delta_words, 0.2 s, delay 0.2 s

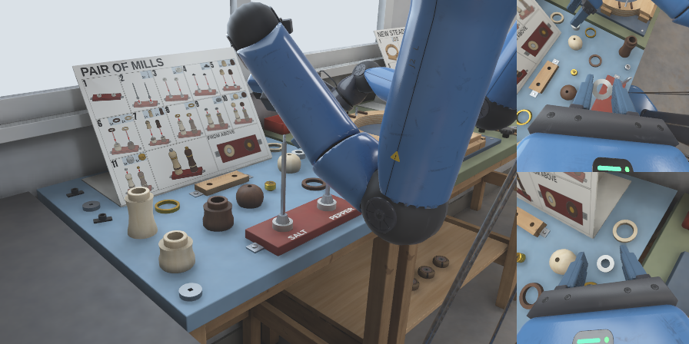R 103 380 1173, -70 71 10, 14 0 99, 60. L 72 231 847, 35 72 60, 86 0 -51, 35. Base. Camera 422, 0 38 93, 100 0 0

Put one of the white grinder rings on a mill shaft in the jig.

R right 0 L left 25 up 16 near 67 tipaway 1 ccw 11 close 35 B500500500
